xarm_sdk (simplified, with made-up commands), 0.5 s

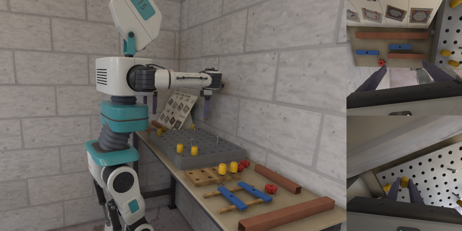R 542 -60 163, -1 0 -100, -64 -77 1, 29. L 329 280 158, 0 1 -100, 0 -100 -1, 128. Base. Camera -353 -1058 424, 54 82 -19, 84 -54 3
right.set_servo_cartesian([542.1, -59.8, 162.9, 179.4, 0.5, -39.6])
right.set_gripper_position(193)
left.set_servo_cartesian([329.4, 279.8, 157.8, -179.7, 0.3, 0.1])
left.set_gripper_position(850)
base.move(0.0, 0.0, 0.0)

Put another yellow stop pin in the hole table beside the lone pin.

right.set_servo_cartesian([571.3, -8.3, 109.4, 180.3, 0.1, -39.6])
right.set_gripper_position(127)
left.set_servo_cartesian([329.2, 279.6, 157.8, -179.8, 0.3, 0.1])
